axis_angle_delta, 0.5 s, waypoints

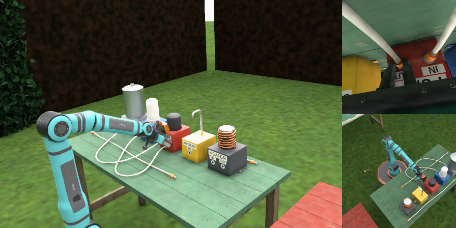R 694 -57 59, 71 -13 -69, 18 98 -1, 16. Camera -645 -1195 882, 73 59 -33, 61 -79 -7

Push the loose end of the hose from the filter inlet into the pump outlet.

position: 0.7 -0.2 0.0; rotation: -0.15 -0.99 -0.04 1.4; gripper: 0.0
